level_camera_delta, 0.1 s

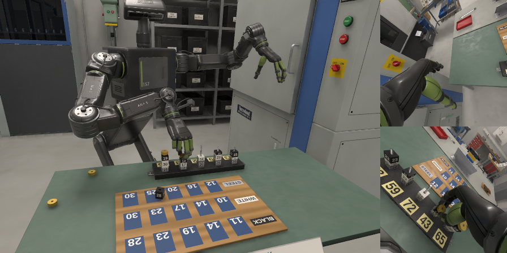R -13 399 789, 1 100 -1, 54 -1 -84, 16, tips 12 31 123, 24 62 125, 5 63 125, -10 43 56, -22 42 51. L 353 144 1060, 0 100 0, -71 0 70, 96, tips 15 12 123, 21 -106 124, 4 -106 125, -13 -107 122, -28 -104 102. Base. Camera 480, 1 34 94, 100 -3 0

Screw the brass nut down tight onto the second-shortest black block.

R501499500500500500501t500498500i499502500m499502500r500500500l501500501 L500500500 B500500500
